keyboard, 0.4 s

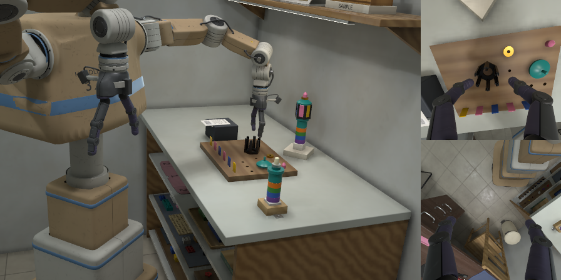R -187 347 959, 0 100 0, 45 0 90, 126, tips 0 -74 146, 0 74 147. L 210 585 1781, 0 100 -1, 20 -1 -98, 64, tips 0 41 146, 0 -40 146. Base. Camera 701, 2 34 94, 100 -5 0

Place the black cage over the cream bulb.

L> a1 f3 w10 x1
